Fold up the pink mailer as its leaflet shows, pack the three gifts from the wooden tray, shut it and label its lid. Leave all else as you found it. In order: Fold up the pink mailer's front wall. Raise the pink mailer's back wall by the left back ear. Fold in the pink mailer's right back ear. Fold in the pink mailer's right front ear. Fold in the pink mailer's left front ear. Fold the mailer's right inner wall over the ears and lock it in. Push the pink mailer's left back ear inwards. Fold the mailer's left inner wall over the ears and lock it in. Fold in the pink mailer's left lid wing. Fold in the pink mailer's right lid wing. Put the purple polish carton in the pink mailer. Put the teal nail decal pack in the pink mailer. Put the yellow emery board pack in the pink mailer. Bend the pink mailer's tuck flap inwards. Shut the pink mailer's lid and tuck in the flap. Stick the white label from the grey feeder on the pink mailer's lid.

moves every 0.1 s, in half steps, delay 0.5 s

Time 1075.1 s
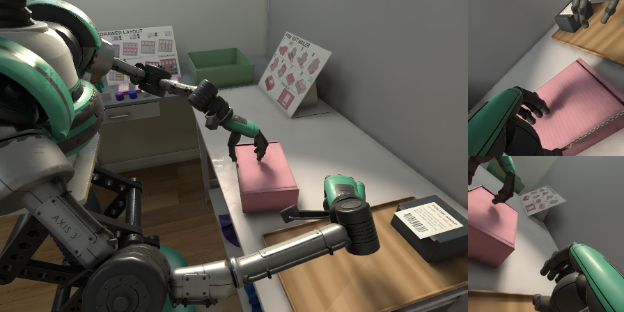C534 R550614363516590539519458589030t515524624i521570626m504570625r488570622l472572610e461582299 L504612414504600500400504493057t514490624i521420625m504417626r487423622l472422609e427578481

R519496479513536491500 L491496549500542500500
R519498479512536489500 L494498550500542500500
R517496480512536489500 L494498550500542500500
R517496480515536490500 L496494549499542498500
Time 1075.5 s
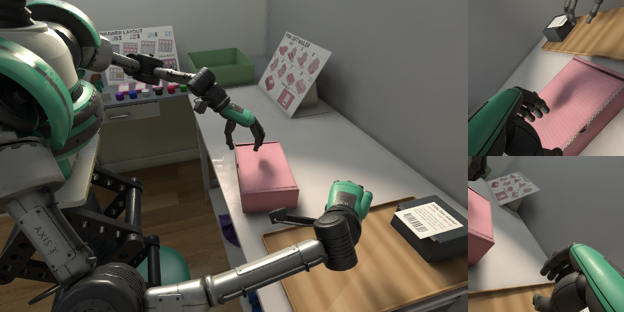C534 R554612358533585541537448577031t515524624i521570626m504570625r488570622l472572610e453585294 L502610423505600499402505519057t515490624i521418625m504417626r487417622l472416609e419571492

R520496481515536490500 L496494549499542498500
R519496484513536491500 L498496548499540498500
R519494484512536489500 L498496548500542500500
R520494481512536489500 L498496548500542500500
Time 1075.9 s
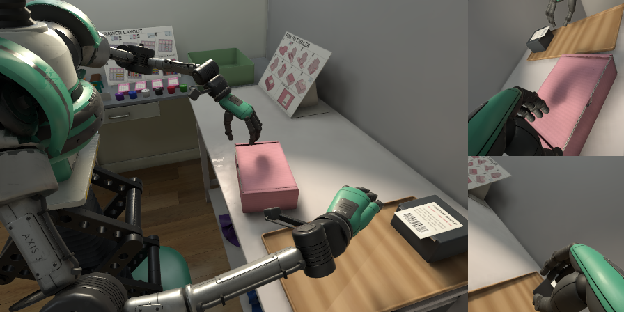C534 R559611354548579538551439561031t515524624i521570626m504570625r488570622l472572610e446589293 L500609433505600497412505546056t515489624i521418625m504417626r487417622l472415609e412565500

R520500481512534489500 L498496546500542500500
R529512492512526485500 L499498530500528500500
R541528506512516476500
R554542509511510468500e572450452
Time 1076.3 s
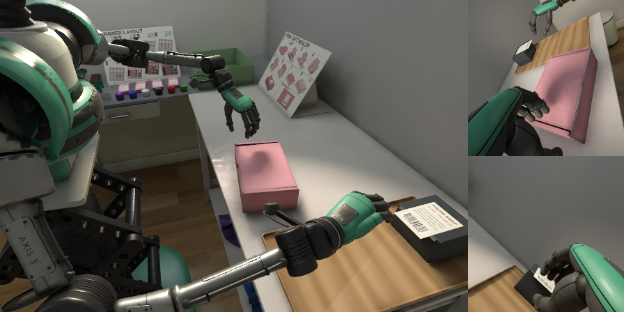C534 R564610349563571531560430538031t515524624i521570626m504570625r488570622l472572610e440596299 L499608443505600495431507572056t515489624i521418625m504417626r487417622l472415609e408561503

R553548502510506466500e588446471
R537530502507500474500e564464499
R514508502503498487500e528486506
R501498502e505498502
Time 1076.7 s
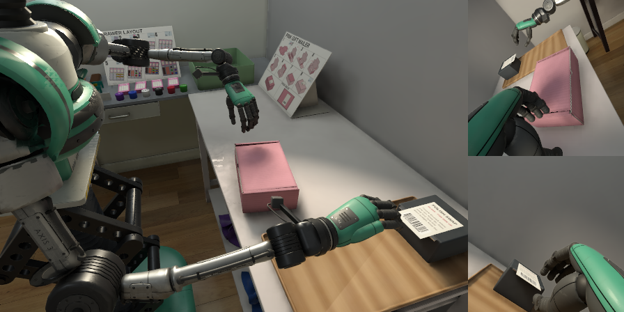C534 R568610347574563524560423520031t515524624i521570626m504570625r488570622l472572610e437602310 L499607451503600494449507586056t515489624i521418625m504417626r487417622l472415609e409560503

hold
hold
R529502508
R553504516
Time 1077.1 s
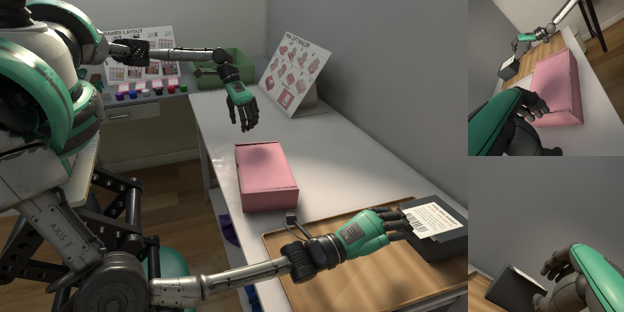C534 R579617348586544525542410512031t515524624i521570626m504570625r488570622l472572610e452593306 L499607451503600494449507586056t515489624i521418625m504417626r487417622l472415609e409561503

R556500518
R540502513
R530498510
R526498507
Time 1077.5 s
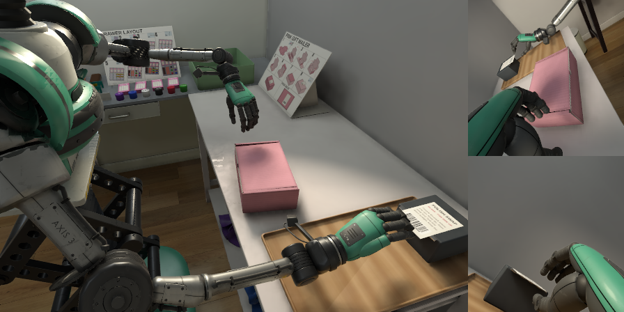C534 R578617348586544525542410512031t515524624i521570626m504570625r488570622l472572610e452593306 L499607451503600494449507586056t515489624i521418625m504417626r487417622l472415609e409561503

R518498504
hold
hold
hold
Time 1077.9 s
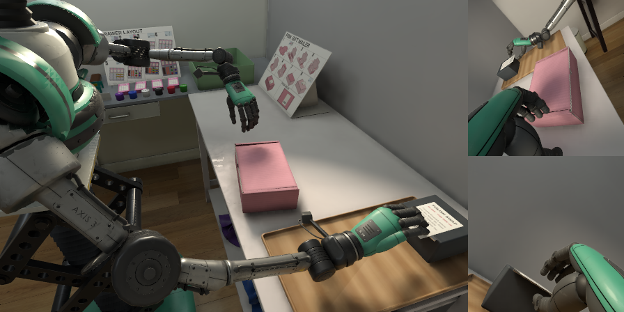C534 R589618352586544525542410512031t515524624i521570626m504570625r488570622l472572610e464587314 L499607451503600494449507586056t515489624i521418625m504417626r487417622l472415609e409561503

hold
hold
Rt500505500i500494500m500495500r500494500l500495500
hold
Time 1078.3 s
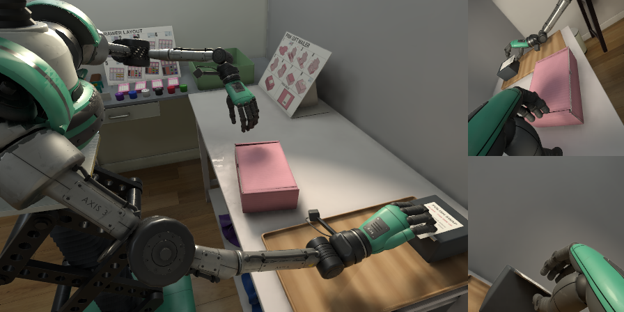C534 R592618352586544525542410512031t515524624i521570626m504570625r488570622l472572610e467585317 L499607451503600494449507586056t515489624i521418625m504417626r487417622l472415609e409561503

Rt500505500i500494500m500495500r500494500l500495500
Rt500504500i500494500m500495500r500494500l500494500
Rt500504500i501494500m500495500r500494500l500494500
Rt500504500i500494500m500495500r500494500l500493499
Rt500504500i500494500m500495500r500494500l500493499
Rt500504500i500494500m500495500r500494500l500494500
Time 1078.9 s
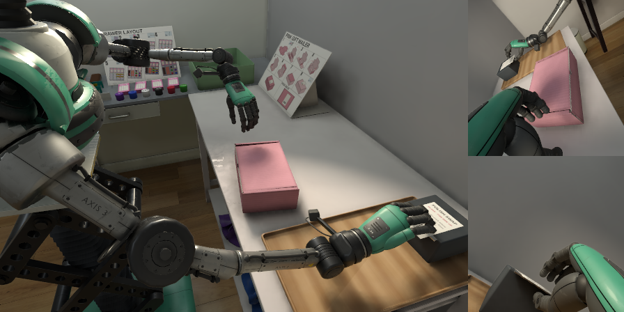C534 R592617352586544525542410512021t515529624i520564626m504565625r488565622l472568610e466585317 L499607451503600494449507586056t515489624i521418625m504417626r487417622l472415609e409561503

Rt500505500i500494500m500495500r500494499l500495500
Rt500505500m500494500l500496500
Rt500505500
Rt500504498i500495498m500499499r500496500l500495500
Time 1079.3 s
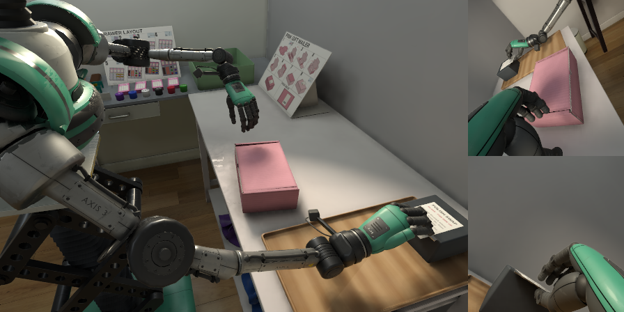C534 R591617352586544525542410512010t515533624i521557626m504559625r488557622l472560609e466585317 L499607451503600494449507586056t515489624i521418625m504417626r487417622l472415609e409561503

Rt501510496i499492497m500499498
Rt501517493i499489496m500497497r500498499
Rt502518493r501497499l501499500
hold
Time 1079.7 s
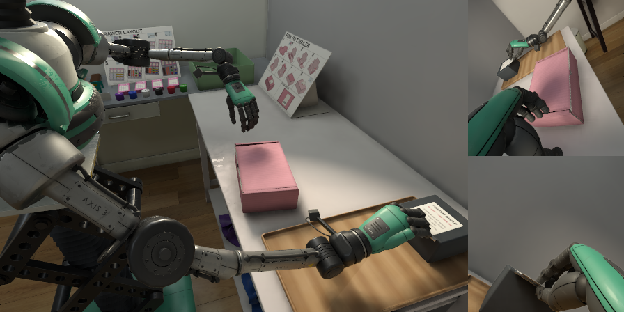C534 R591617352586544525542410512001t515537625i521552626m504553626r487551621l472554609e466585317 L499607451503600494449507586056t515489624i521418625m504417626r487417622l472415609e409561503

Ri499489496r501497499
hold
Rm501498500
hold
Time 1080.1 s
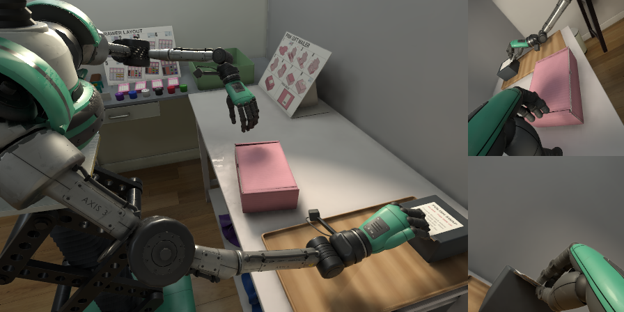C534 R592617352586544524542410512000t515538624i521551626m504552624r487550622l472549609e466585317 L499607451503600494449507586056t515489624i521418625m504417626r487417622l472415609e409561503

hold
hold
hold
Re505492493
Re510486488
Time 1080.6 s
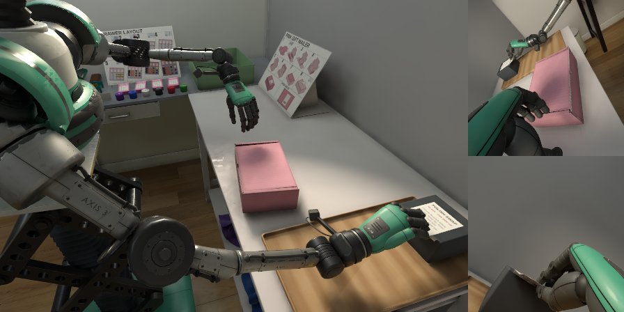C534 R592617352587544524542410512000t516539624i521550626m504551624r488549622l473549609e466585317 L499607451503600494449507586056t515489624i521418625m504417626r487417622l472415609e409561503

hold
R498496501e505488484
R496476500
R487452497i499490496r500496498
R474426493
